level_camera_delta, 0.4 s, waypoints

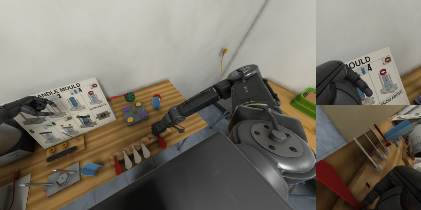R -3 611 237, -10 98 17, -87 0 -49, 0, tips 13 33 104, 14 46 106, 6 37 60, -8 34 54, -18 33 49. L -437 361 243, 53 82 21, 26 7 -96, 16, tips 13 -19 105, 13 -60 106, 5 -36 62, -9 -33 56, -18 -33 50. Base. Head -27 54. Camera 654, 0 81 59, 100 0 0

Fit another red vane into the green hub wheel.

R501496500500500501500t501506498i501492497m500500496r500500497l500500497 L500500500500500500499t501500500i500501500m500500500r500500500l500500500 B500500500
